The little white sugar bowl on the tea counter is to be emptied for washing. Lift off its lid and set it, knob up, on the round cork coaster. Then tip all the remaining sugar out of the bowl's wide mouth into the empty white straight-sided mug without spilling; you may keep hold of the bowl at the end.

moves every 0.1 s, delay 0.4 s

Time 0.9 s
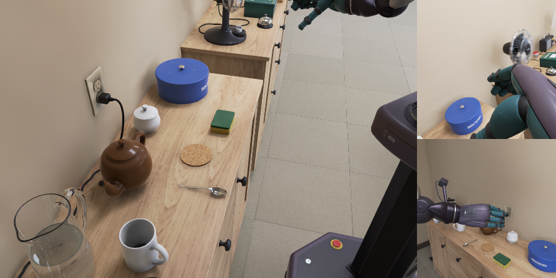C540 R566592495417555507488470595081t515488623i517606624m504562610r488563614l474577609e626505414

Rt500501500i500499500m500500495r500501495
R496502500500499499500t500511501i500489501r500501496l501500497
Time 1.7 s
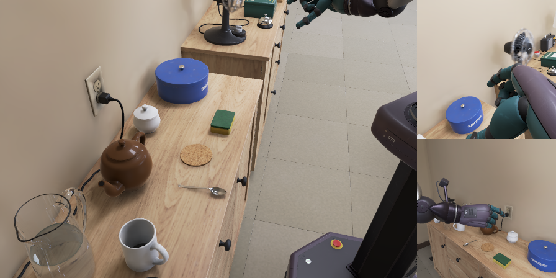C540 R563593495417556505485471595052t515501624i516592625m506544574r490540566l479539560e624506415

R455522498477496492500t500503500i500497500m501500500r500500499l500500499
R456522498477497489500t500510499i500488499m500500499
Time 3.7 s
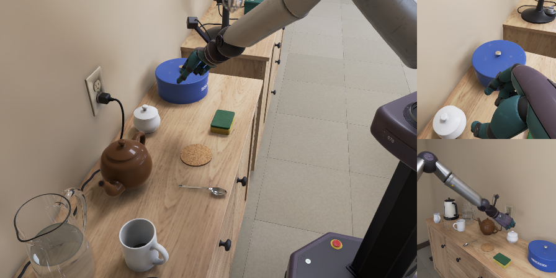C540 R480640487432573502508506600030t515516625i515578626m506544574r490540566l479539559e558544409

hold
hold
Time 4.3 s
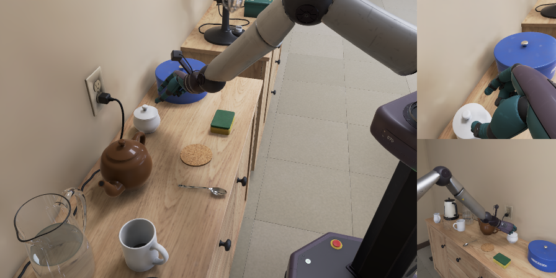C540 R466653487425566503504500600030t515516625i515578626m506544574r490540566l479539559e552557419

hold
hold
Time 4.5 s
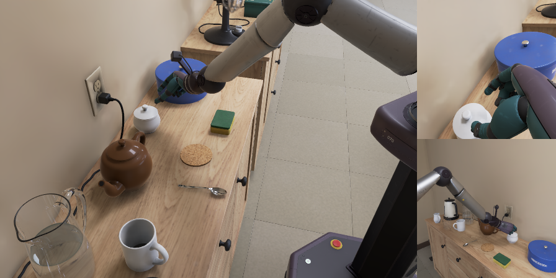C540 R466654487425566503504500600030t515516625i515578626m506544574r490540566l479539559e552557419

R502498499
R503497499
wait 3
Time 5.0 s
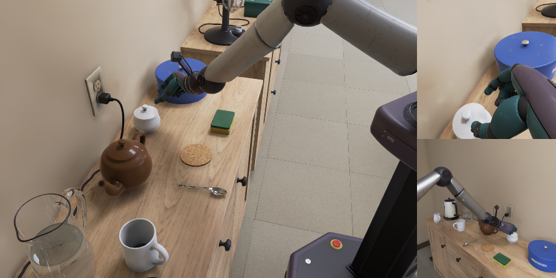C540 R466654487425566503504500600030t515516625i515578626m506544574r490540566l479539559e552557419

hold
R496505500t500502500i500498500
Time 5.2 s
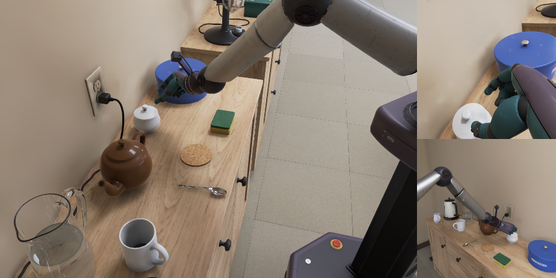C540 R467653487425566503504500600030t515516625i515578626m506544574r490540566l479539559e552557419

R491511500t500507499i500494499m500500499r500500499l500500499
R483519499t500504500i500495500m500499500r500501500l501500500
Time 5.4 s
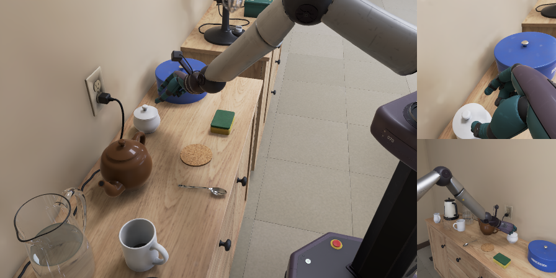C540 R467653487425566503504500600030t515516625i515578626m506544574r490540566l479539559e552557419

R478522499t500504500m500500499r500500499
R477523500i500498500m500500501r500500501l500500501e487537489
R479520500t500504499i500496499m500501500r500500499l499500500e488537489
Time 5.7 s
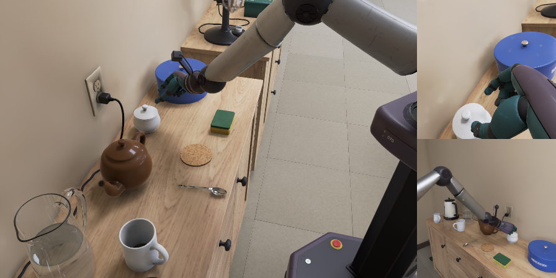C540 R466654487425566503504500600029t515517625i515577626m506544574r490540566l479539559e551558419

R483515500t500502500i500498500m500500501r500500501l500500501e490532491
R487511499t500503500i500497500m500500499r500500499l501500500e493526489
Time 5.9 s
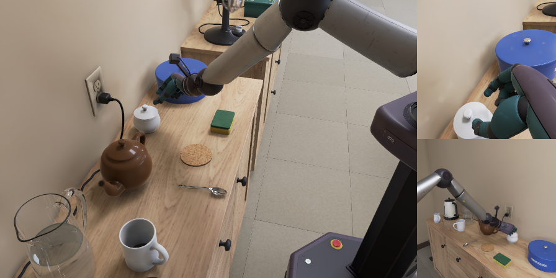C540 R463657487425566503504500600023t515520624i515574625m506543574r490540566l479539559e549563418

R492506499t500498500i500502500m500500501r500500501l501500500e495518492
Rt500504499i500496499m500500499r500500499l500500499e497510496
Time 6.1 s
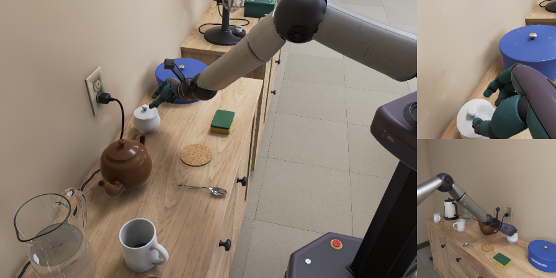C540 R460661487425566503504500600022t515521624i515573625m506543574r490540566l479539559e547569416

Rt500499500i499500500m500500501r500500501l499500500e499504499
R501500500t500503501i500497501l500500501e499503500
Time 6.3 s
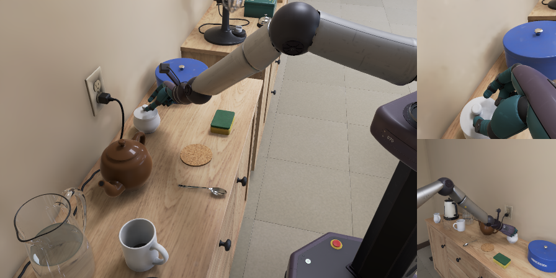C540 R457663487425566503504500600019t515523624i515571625m506543574r490540566l479539560e546573415

Rt500502501i500498501l500500501e500501500
Rt500504500i500496500l501500500
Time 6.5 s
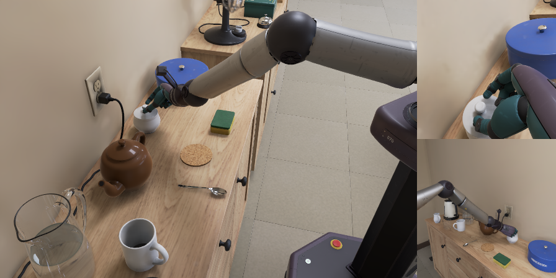C540 R455665487425566503504500600019t515523624i515571625m506543574r490540566l479539560e545576414

Rt500505500i500494500
Rt500505500i500494500
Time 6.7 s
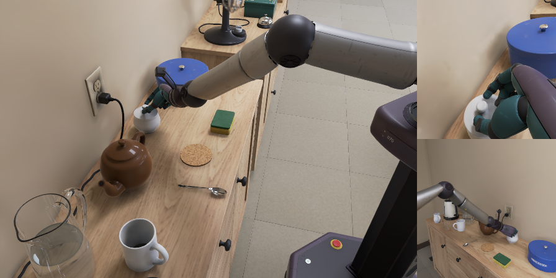C540 R455665487425566503504500600017t515524624i515570625m506543574r490540566l478539559e545576414

Rt500504500i500495500
Rt500505500i501494500
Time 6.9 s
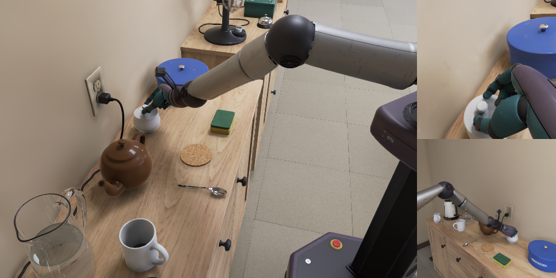C540 R455665487425566503504500600015t515526625i515569626m506543574r490540567l478539560e545576414

Rt500501499i500498499
Rt500505498i501494498m500500499r500500499l500500499
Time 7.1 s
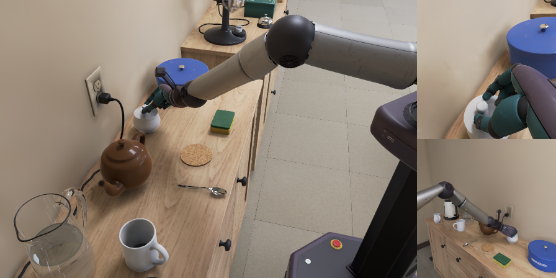C540 R455665487425566503504500600011t515529624i515565626m506543574r490540567l479539560e545576414

Rt500509497i501490497m500500497r500500497l500500497
Rt501512497i502489497
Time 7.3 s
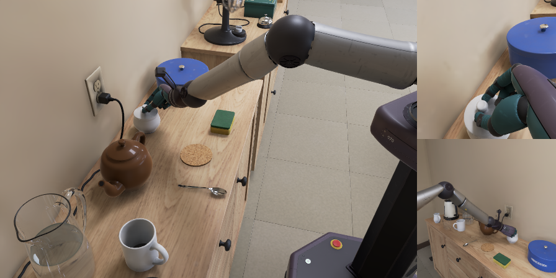C540 R455665487425566503504500600008t515530625i515563626m506543575r490540567l479539560e545576414

Rm500500497r500500497l501500497
Rm500500497r500500497l501501497
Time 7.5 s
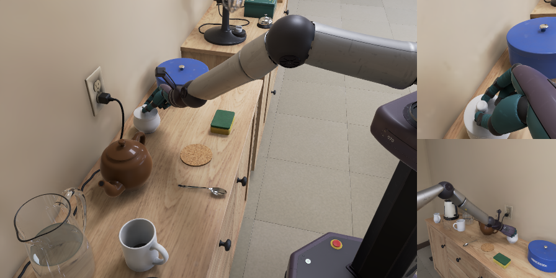C540 R455665487425566503504500600007t515530624i515562625m506543575r490540566l479539560e545576414

Rm500500497r500500497
Rm500500497r500500497l500500498
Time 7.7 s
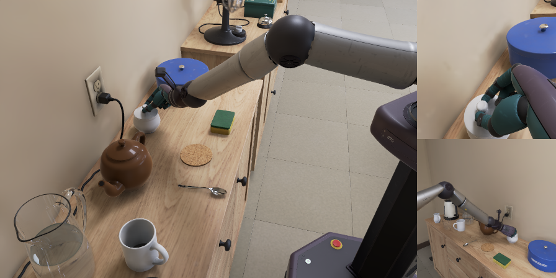C540 R455665487425566503504500600006t515531624i516561625m506544572r490540564l479539557e545576414

Rm500500497r500500497l500500498
hold
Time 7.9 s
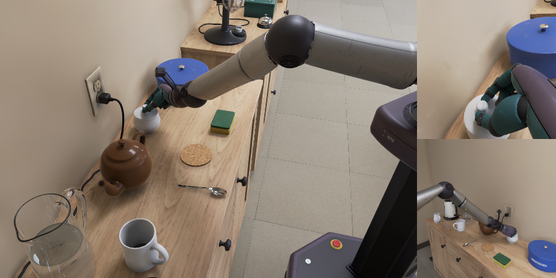C540 R455665487425566503504500600006t515532624i516561626m506544571r490540562l479539556e545576414

R501497500m500500497r500501497l500501498
R501492500e501496498
R502484499t502511497m500500497e502490496
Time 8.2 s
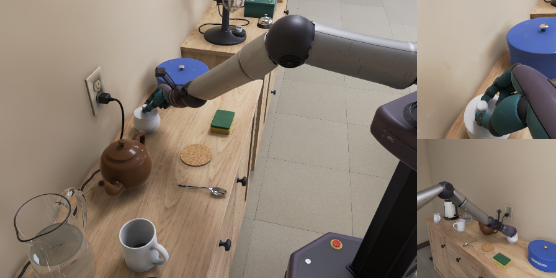C540 R455665487425566503504500600006t515532624i516561626m507544567r491540559l479540553e545576414

R507475495m500501498r499501499l500501499e505477495
R514470490e508466494
R527474481e513455497
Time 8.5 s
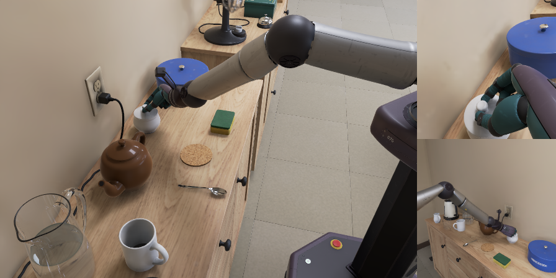C540 R455665487425566503504500600006t515532624i516561626m507544566r491540558l479540552e545576414

R539483470m500501499r500502499e517451498
R548492461e518453497
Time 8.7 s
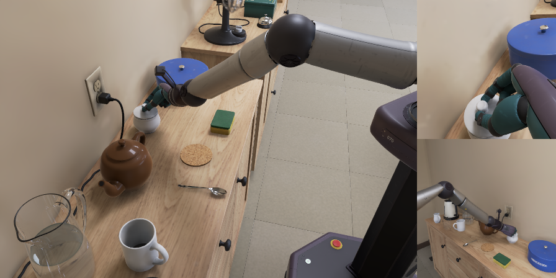C540 R455663487425566503504500600006t515532624i516561626m507544564r491541557l479541552e546573413

R552499456e517460494
R553504454e515468491
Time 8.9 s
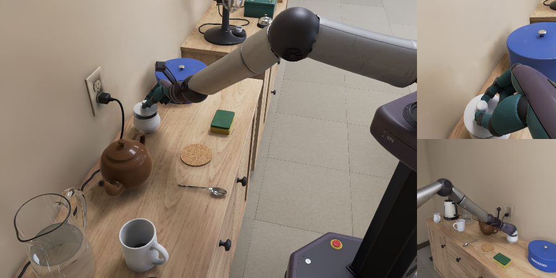C540 R457658486425566504504500600006t515532624i516561626m507545564r490541557l478542551e547567412

R553509454e512476489
R553515456e508485488
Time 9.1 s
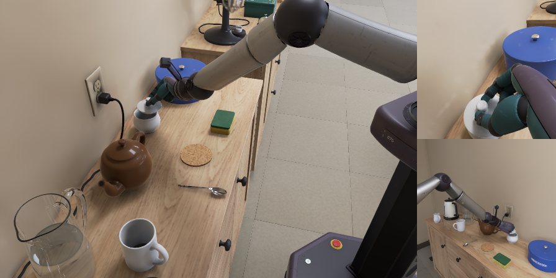C540 R463656481425566504505500600007t516532624i516561626m507545563r490542556l478542551e550559412

R551520458e504492488
R545525464e498503490
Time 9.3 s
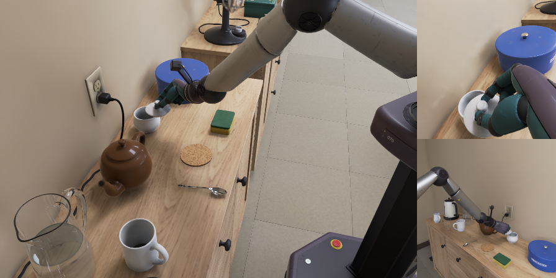C540 R471656475425566504505500600007t516532624i516561626m507546563r490543556l478542551e553553411

R537527470e495509491
R527526478e493514493
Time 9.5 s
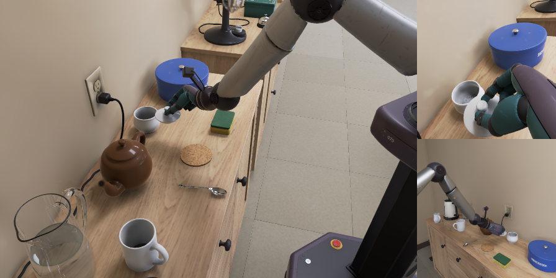C540 R479657467425566504504500600007t516532624i516561626m507546563r490543556l478542551e554550409

R519521485e493514495
R511513491e495510497
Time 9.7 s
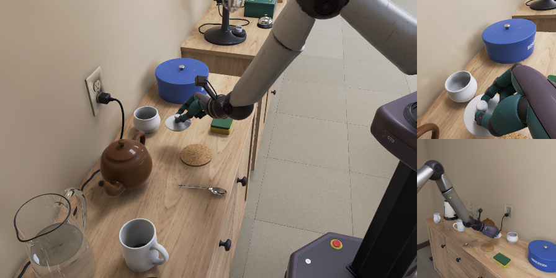C540 R487660461425566504504500600007t516532624i516561626m507546563r490543556l478542551e555549407

Re497505499
R503502499
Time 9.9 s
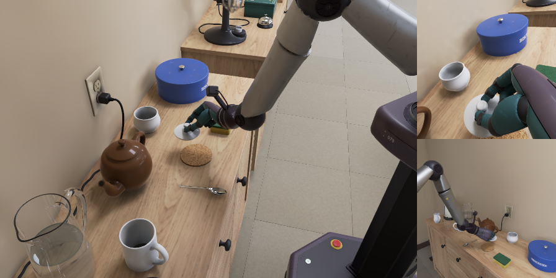C540 R492665457425566503504500600007t516532624i516561626m507546563r490543556l478542551e554551406

hold
hold
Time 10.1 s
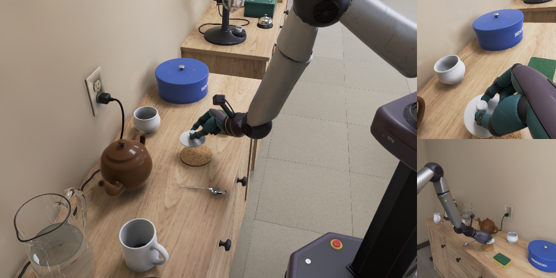C540 R495668454425566503504500600007t516532624i516561626m507546563r490543556l478542551e553553405

hold
hold
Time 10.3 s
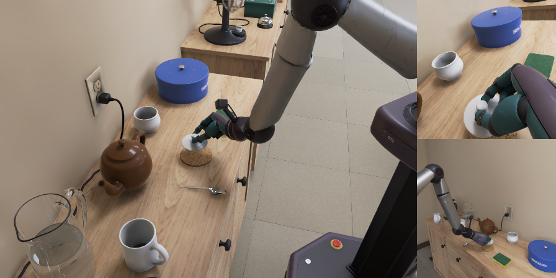C540 R496669454425566503504500600007t516532624i516561626m507546563r490543556l478542551e552554405

hold
R501505500
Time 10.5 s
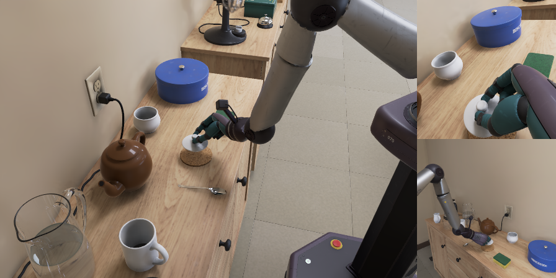C540 R496669454425566503504500600007t516532624i516561626m507546563r490543556l478542551e552554405

R502510500
R502516500
R502518500
R502518500
R501515500
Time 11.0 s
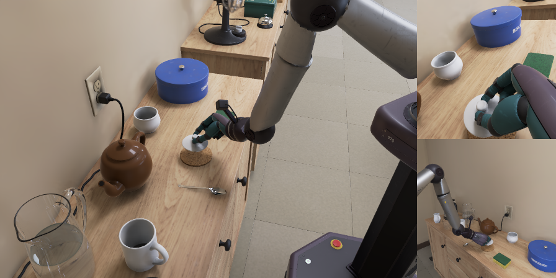C540 R496670454425566503504500600007t516532624i516561626m507546563r490543556l478542551e552555406

R501511500
R501508500t502509498i501492498
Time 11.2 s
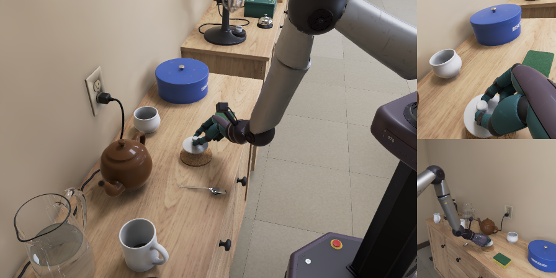C540 R496672454425566503504500600007t516532624i516561626m507546563r490543556l478542551e551557406

R501505500t501503499i500497499
Rt500499500i500501500
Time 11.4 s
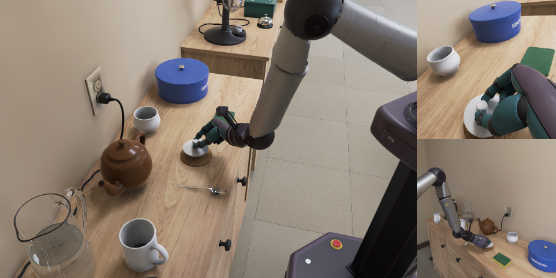C540 R496675454425566503504500600007t516532624i516561626m507546563r490543556l478542551e550560406

Rt500496500i500503500
Rt500495500i500505500
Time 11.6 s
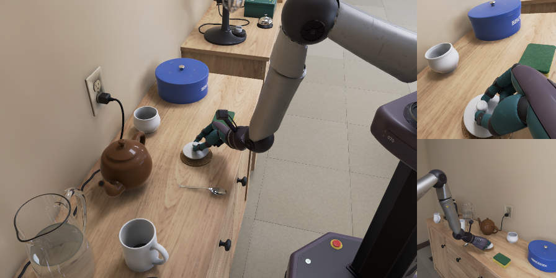C540 R496677454425566503504500600007t516532624i516561626m507546563r490543556l478542551e549561406

Rt499486500i499514500m500498504r500498504l500499501
Rt499490500i499511500m500497505r500499503l501498505
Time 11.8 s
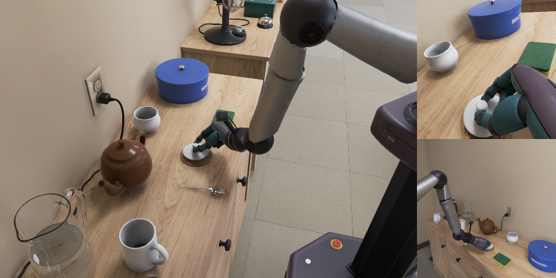C540 R496678454425566503504500600008t516531624i516562626m507546563r490543556l478542551e549562406

Rm500498508r500498507l500499504
Rt500499500m500500506r500500504l500499503
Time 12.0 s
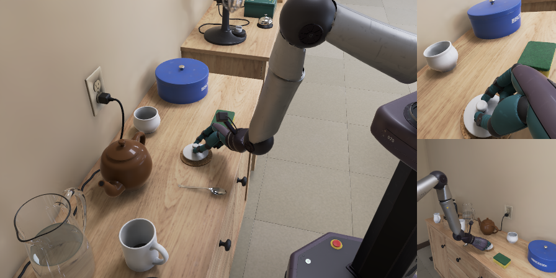C540 R496678454425566503504500600011t516529624i516563626m507546563r490543556l478542551e549562406

Rm500501506r500500504l500500502
Rr500500502
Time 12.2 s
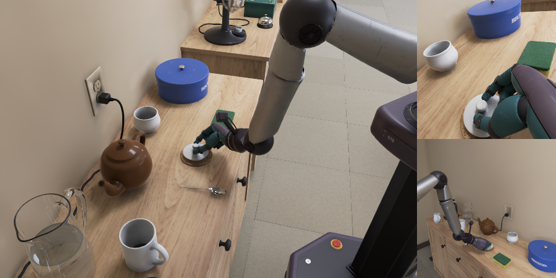C540 R496678454425566503504500600021t515522624i515571626m507544565r490542558l478541552e549562406

Rr500500502l500500502
Rr500500502
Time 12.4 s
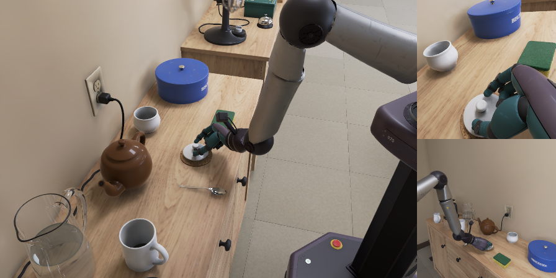C540 R496678454425566503504500600026t515518624i515575626m507543569r490541561l478540555e549562406

Rr500500502l500500502
Rr500499501
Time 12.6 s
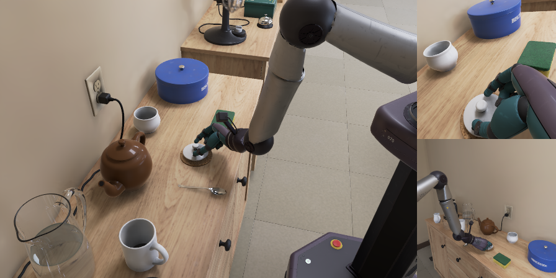C540 R496678454425566503504500600026t515518624i515575626m507543573r490541563l478540556e549562406

Rr500499501
hold
R501498500t500495500i500505500l501499501
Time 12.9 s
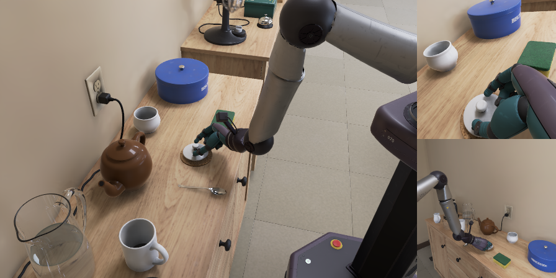C540 R496678454425566503504500600026t515519624i515575626m507544574r490540566l478540559e549562406

R503492500t500485500i500514500
R505483501t500495500i500504500
R506469503500499501500t500488500i500512500
R505459509500497501500t500494500i500506500
R497457524499495501500t500483500i500518499
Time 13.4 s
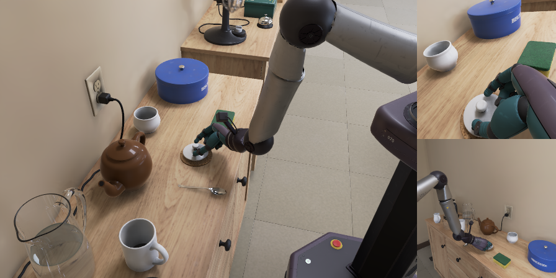C540 R496678454425566503504500600030t515516624i515578626m507544574r490540566l479539559e549562406

R486463540499492501500t500484499i500515498
R476473553500491501500t500488498
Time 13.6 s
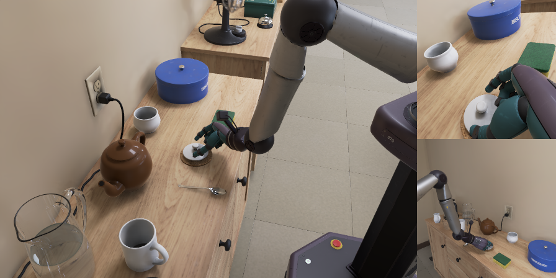C540 R497676454425566503504500600039t515509625i515584626m507544574r490540566l479539560e550558406

R469482561500490502500
R466488563500490502500
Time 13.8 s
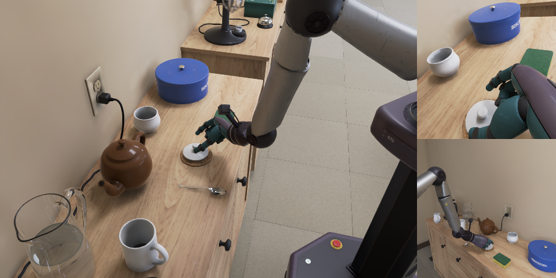C540 R497669455424565502503500600049t515503625i515591626m507544574r490540566l479539560e553552408

R465492563500490502500t500499500
R465495558500490502500
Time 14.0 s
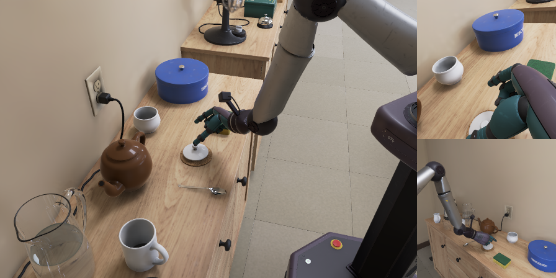C540 R495664461424565499499501600067t515492624i515603625m507544574r490540566l479539560e555549415

R466498550500492501500
R471503536500494501500
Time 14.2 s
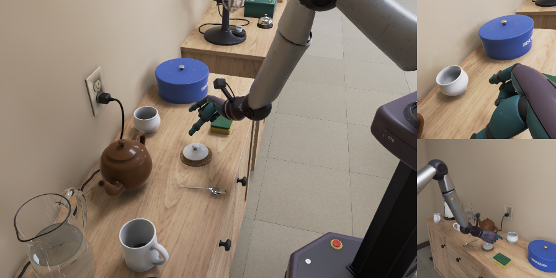C540 R489661470424564495493500600070t515489623i515604624m507544574r490540566l479539560e556550423

R477506521
R486506509
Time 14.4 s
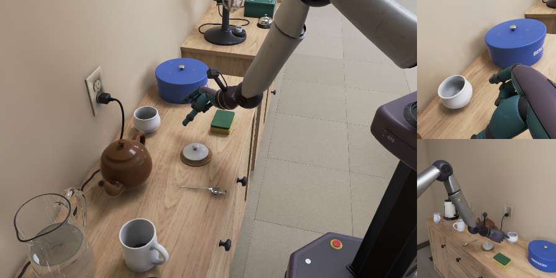C540 R484660479423563490488500599071t515488623i515605624m507544574r490540566l479539560e557552432

hold
hold
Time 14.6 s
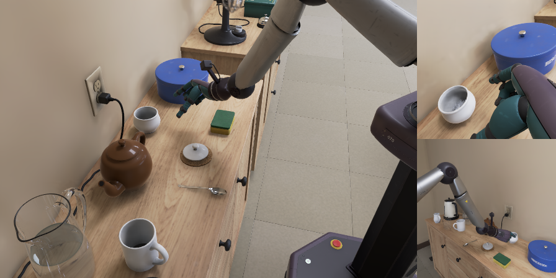C540 R478660487424563487483500599071t515488623i515605624m507544574r490540566l479539560e558555438

hold
hold
